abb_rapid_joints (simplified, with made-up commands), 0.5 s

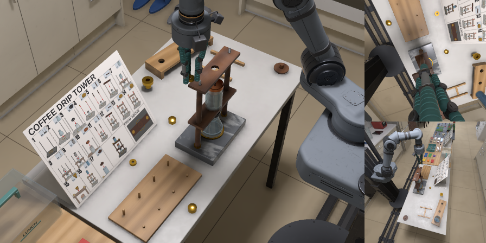R joints 22 -58 21 74 -32 104 -109, 501 163 367, 0 0 -100, 92 39 0, 22. Torso joints 770. Base. Camera -72 1065 1369, 37 -56 -74, -83 -55 0
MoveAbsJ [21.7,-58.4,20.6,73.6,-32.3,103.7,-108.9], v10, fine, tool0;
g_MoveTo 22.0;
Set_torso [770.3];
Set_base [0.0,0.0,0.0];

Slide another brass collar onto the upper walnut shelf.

MoveAbsJ [26.6,-61.6,17.8,80.3,-29.8,98.4,-108.2], v80, fine, tool0;
g_MoveTo 18.0;
